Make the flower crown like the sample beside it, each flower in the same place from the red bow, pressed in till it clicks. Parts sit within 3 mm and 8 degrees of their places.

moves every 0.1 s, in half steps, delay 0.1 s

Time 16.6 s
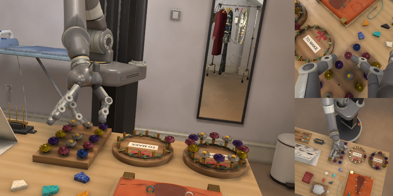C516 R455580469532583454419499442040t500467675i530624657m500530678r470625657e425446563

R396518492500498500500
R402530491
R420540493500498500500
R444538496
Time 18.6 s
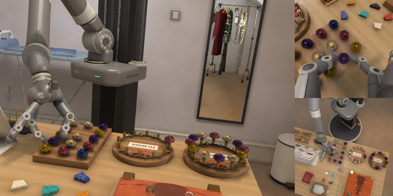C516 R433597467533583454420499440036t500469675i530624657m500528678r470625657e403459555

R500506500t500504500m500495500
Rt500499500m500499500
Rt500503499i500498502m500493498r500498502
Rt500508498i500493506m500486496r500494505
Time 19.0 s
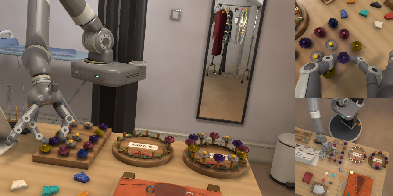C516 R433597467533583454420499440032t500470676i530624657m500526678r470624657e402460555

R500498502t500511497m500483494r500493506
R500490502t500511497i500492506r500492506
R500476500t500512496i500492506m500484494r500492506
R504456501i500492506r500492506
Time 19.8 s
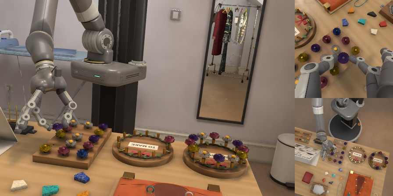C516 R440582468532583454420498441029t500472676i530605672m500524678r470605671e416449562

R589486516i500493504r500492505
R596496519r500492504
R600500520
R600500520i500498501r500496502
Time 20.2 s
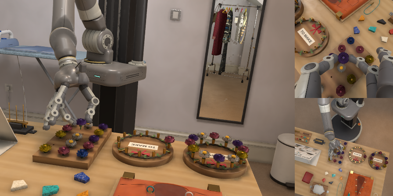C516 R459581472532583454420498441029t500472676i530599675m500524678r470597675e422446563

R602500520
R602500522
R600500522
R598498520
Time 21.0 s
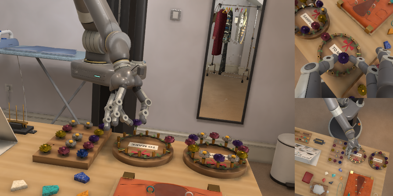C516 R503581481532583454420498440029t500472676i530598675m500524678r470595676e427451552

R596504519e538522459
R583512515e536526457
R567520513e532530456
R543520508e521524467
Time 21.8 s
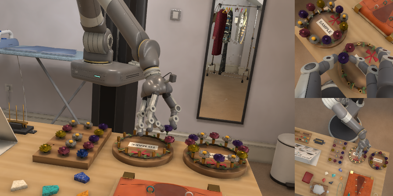C516 R525586485532583454420498440029t500472676i530598675m500524678r470595676e437459540

hold
R500502500
R500508500
R500510500
R500510500
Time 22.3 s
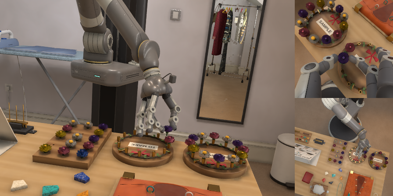C516 R525588485533583454420498440029t500472676i530598675m500524678r470595676e436460539

R500510500
R500510500
R500512500
R500512500
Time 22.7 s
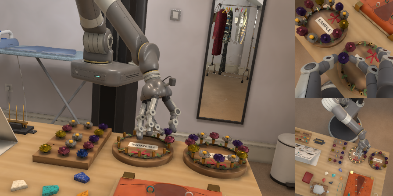C516 R525590485533583454420498440029t500472676i530598675m500524678r470595676e436462536

R500508500
hold
hold
hold
R500508500t500515495i500499500m500478492
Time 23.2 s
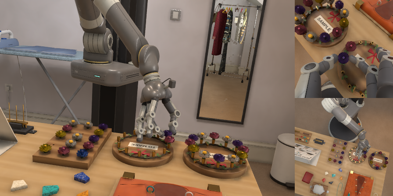C516 R525591485533583454420498440029t500472676i530598675m500524678r470595676e436463536

R500518500t500516494m500477491r500499500
R500516500t500517494i500499500m500476491
R498514500t500516495i500498501
R498504500
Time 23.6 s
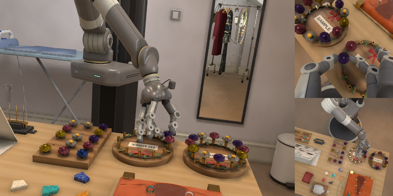C516 R525592485533582454420498440028t500473675i530597676m500524677r470594676e436464534

R498492500
R500492500
hold
hold
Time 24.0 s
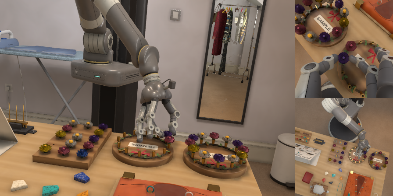C516 R525592485532583455420498440029t500472675i530595676m500524678r470594676e436463535

R500496500t500508497m500487496
R498498500t500500499m500499500
Rt500498500m500501500
Rt500498500m500503500
R500500500t500497500m500504500
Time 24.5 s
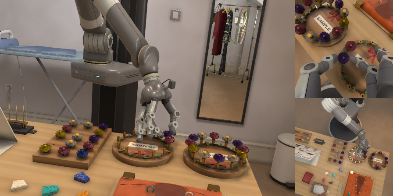C516 R525591485533583454420498440033t500470675i530595676m500526678r470594676e436463535

Rt500498500
Rt500498500
Rt500499500i500511494m500502500r500511494
R500494502i500517491r500519489
R498484502i500519489r500520488
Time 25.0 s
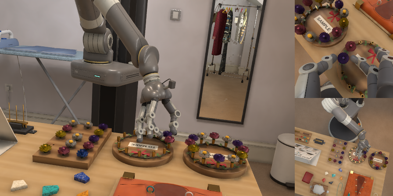C516 R525592485533583454420498440039t500467676i530600674m500529678r470599674e436463536

R490468499i500516489r500519488e494474527
R475448494500502500500i500510492r500513490e489458549
R453440487i500509492r500509493
R430446482498504500500i500507494
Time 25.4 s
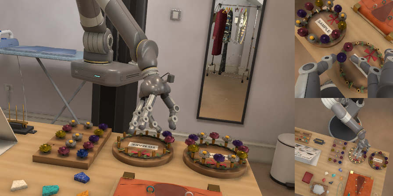C516 R521583484532583454419498441039t500467676i530618662m500530678r470621660e434454546

R414462478498504498500r500505496
R404482477498504498500
R401494474498504498500i500501499r500502498
R401500474498506500500r500501499e454496526
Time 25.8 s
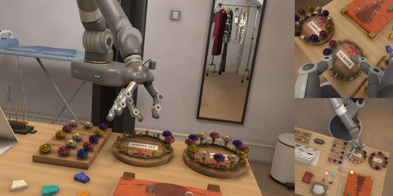C516 R502576479532582452418498443039t500467676i530624657m500530678r470624657e427448558

R399502474498506500500
R399502474498504498500
R399502474498504498500
R401508474498506500500
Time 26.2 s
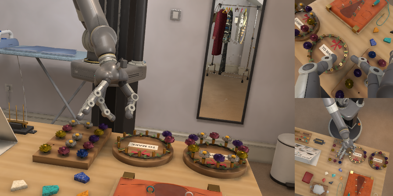C516 R477576473531580449416499446040t500467676i530624657m500530678r470625657e417448563

R399520474498506500500
R401534474498506498500
R408544477
R424548481498504500500
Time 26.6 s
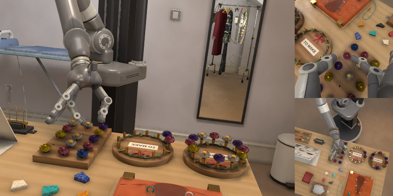C516 R455583467530579447414499450040t500467676i530624657m500530678r470625657e401455562

R447542487
R469528492498504500500
R486514496
R496504499
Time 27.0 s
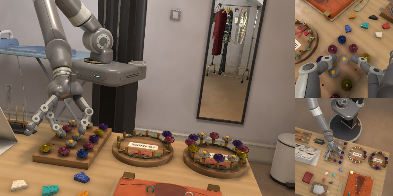C516 R447590465529579446413499451040t500467676i530625657m500530678r470625657e390464561

hold
hold
R500512500
R502524500
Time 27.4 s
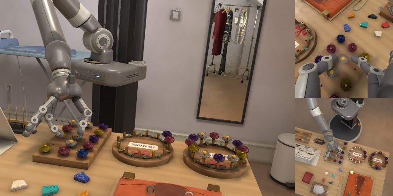C516 R447591465529579446413498451040t500467676i530625657m500530678r470625657e389465560

R500530498e463542489
R500528500t500504500m500496500
R500520500m500495500
R500512500t500504500m500495500
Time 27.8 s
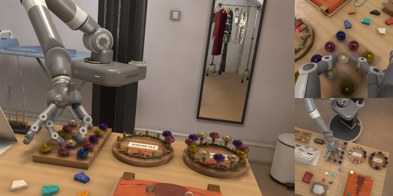C516 R447597465529579446413499451035t500469676i530625657m500528678r470625657e382473558

R500506500t500504500m500495500
Rt500500501m500498499
Rt500504499i500497502m500492498r500497502
Rt500508497i500493506m500486495r500493506
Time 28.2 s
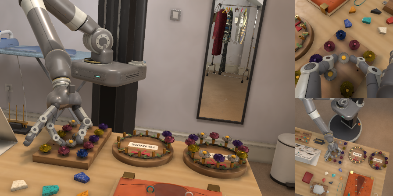C516 R447597465529579445413498452031t500471676i530623658m500525678r470623658e382474558

R500500500t500512496i500493506m500483494r500493506
R502490500i500492506r500492506
R502476500t500511497i500492506m500483495r500492506
R502456502i500492506r500492506
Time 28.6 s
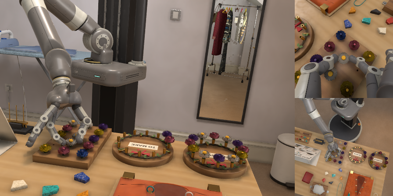C516 R447595465529579445413498452029t500472675i530615665m500524678r470615665e384471559

R508442503t500511497i500492505r500492505
R523442509i500492505m500483494r500492505
R540452518i500492505r500492505
R561470525i500492505r500492505
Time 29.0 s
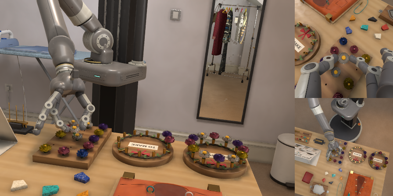C516 R452583467529579445412498452029t500472675i530606671m500524678r470606671e397457564

R577486531i500492504r500492504
R584496534e490516483
R588500536i500495502e494520473
R590500537i500496502r500496501e507516467
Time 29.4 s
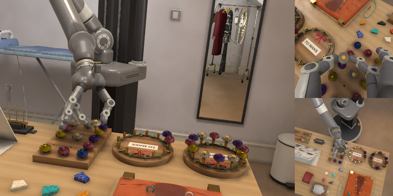C516 R472581475529579445412498452029t500472675i530597675m500524678r470597675e397459561

R590500537e519510462
R590500537e530508460
R590500537e538506459
R588500536500498500500e546504458
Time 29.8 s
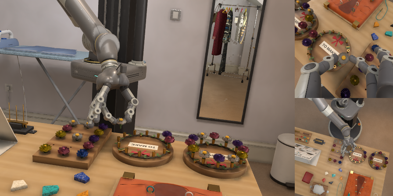C516 R490581482529579445412498452029t500472675i530594676m500524678r470594676e404461552

R590500537e554502459
R588500536e560504460
R586504536e562508458
R574514532e559516456
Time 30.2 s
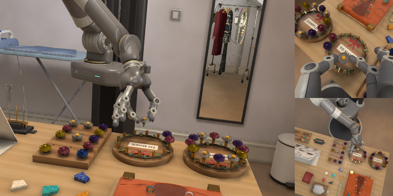C516 R509582490529579446413498451029t500472675i530594676m500524678r470594676e417462542

R559522524e548524456
R536520515
R519516509
hold
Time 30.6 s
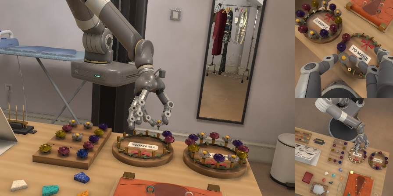C516 R518586494529579446413498451029t500472675i530594676m500524678r470594676e425466535

hold
hold
hold
R500502500
R500508500
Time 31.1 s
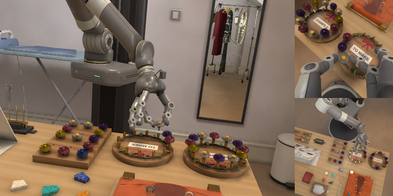C516 R518587494529579446413498451029t500472675i530594676m500524678r470594676e424466535

R500510500
R500510500
R498510500
R498510500
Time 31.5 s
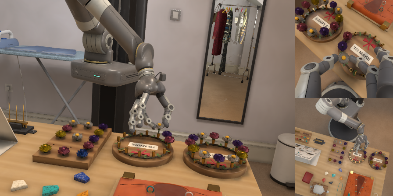C516 R518589494529579446413498451029t500472675i530594676m500524678r470594676e425468533

R500510500
R500512502
R500510502
hold
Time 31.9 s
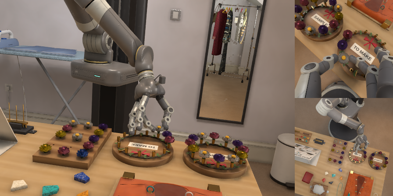C516 R518591494529579446413498451029t500472675i530594676m500524678r470594676e425470531

hold
R500498500
hold
R500504500t500515495m500477491r500501500
R500514500t500516495m500476491
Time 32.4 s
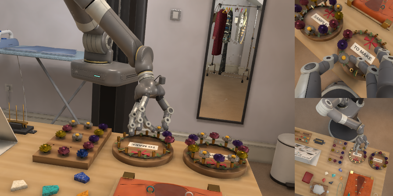C516 R518592494529579446413498451029t500472675i530594676m500524678r470594676e425471531

R500518500
R498518500m500475491
R498510502
R498498502e497498504
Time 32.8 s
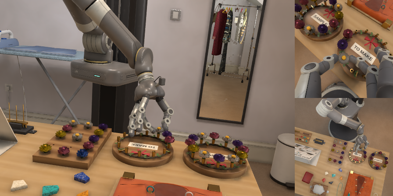C516 R518592494529578445413498451028t500473675i530594676m500524678r470595676e425471530

R500492500e497494506
Re499496504
hold
hold
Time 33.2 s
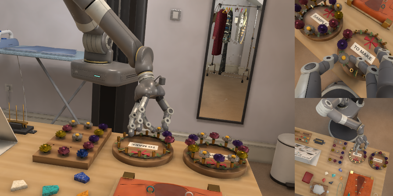C516 R518592494529579446413498451028t500472675i530594676m500524678r470595676e425471531

hold
R500498502t500508498m500487496
R500500502t500500499m500499500
Rt500498500m500501500
R500500500t500497500m500502500
Rt500497500m500503500
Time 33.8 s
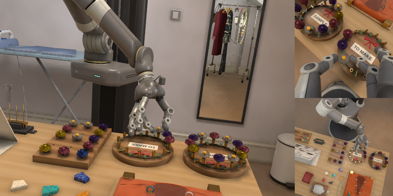C516 R518592494529579446413498451036t500469676i530594676m500528679r470595676e425471531

Rt500497500
Rt500498500m500502500
R498498500i500513494m500503499r500512494
R498490500i500519489r500520489
R496478501i500523486r500520488
R482460498i500518487m500501500r500516489
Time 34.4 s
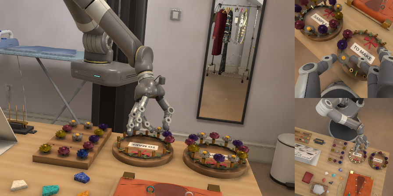C516 R518590494529579446413498451039t500468676i530608670m500530678r470609669e424469533

R463450493502498500500i500512490r500511491e463452560
R439456488502496500500i500506495r500508493e444458567
R418470481502494500500i500505496r500505496e434466570
R402486476502492502500i500503497e430478567
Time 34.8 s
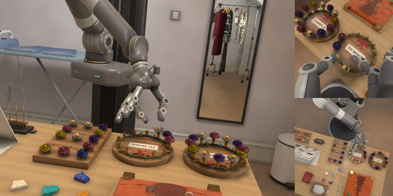C516 R508581492530579447414498449040t500468676i530620661m500531678r470622659e414459547

R396496476502492502500i500503497r500501499e435486564
R394500475504492501500e447484565
R394500475504494501500
R396500476502494502500r500504496
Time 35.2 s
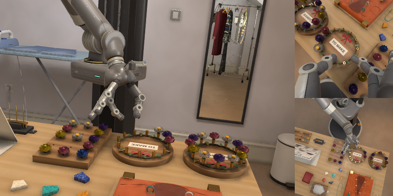C516 R485580487532581451417499444040t500468676i530624658m500531678r470621660e402455561

R396504478504492503500r500505496
R398512476504492503500
R405518475502494502500r500504496
R414532480502494502500r500501499
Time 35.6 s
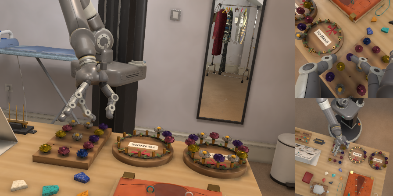C516 R463582482534582454420499439040t500468676i530624657m500531678r470624658e411448568

R427540486502496502500
R453536491502498502500
R477522495
R492510497500500502500
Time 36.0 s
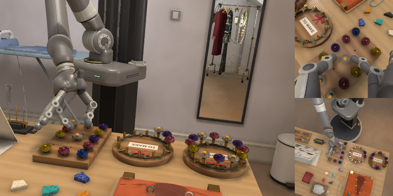C516 R449589479535583456422499437040t500468676i530624657m500531678r470625657e406452564

hold
hold
hold
hold
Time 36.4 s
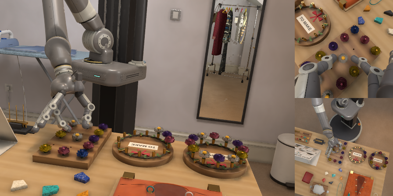C516 R449590479534583456422498437040t500468676i530624657m500531678r470625657e405452564

R500512500
R502524500
R500528500
R500526500t500504500m500496500
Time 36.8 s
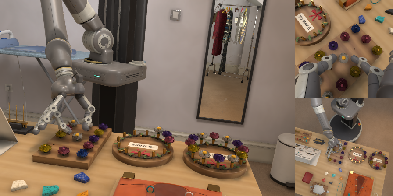C516 R449593479534583456422498437040t500468676i530624657m500531678r470625657e398458562

R500520500
R498512500t500504500m500496500
R500506500t500504500m500496500
Rt500499500m500496500
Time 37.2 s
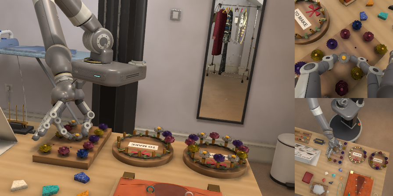C516 R449597479534583456422498437033t500471676i530624657m500527678r470625657e392462561

Rt500501500m500497499
Rt500506498i500495504m500491497r500496503
R500498500t500511497i500493506m500485495r500493506
R500490500t500512497i500493506m500484495r500493506
